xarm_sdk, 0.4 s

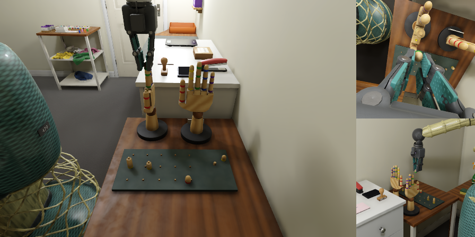R 584 18 319, 1 0 -100, 100 -4 1, 14. Base. Camera 674 -525 506, 2 81 -58, 100 -1 2
arm.set_servo_cartesian([584.1, 18.2, 318.9, 179.3, 0.2, 87.9])
arm.set_gripper_position(107)
base.move(0.0, 0.0, 0.0)

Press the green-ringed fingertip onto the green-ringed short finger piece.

arm.set_servo_cartesian([578.6, 48.0, 330.9, 179.5, 0.1, 87.8])
arm.set_gripper_position(0)
base.move(-0.1, 0.0, 0.0)
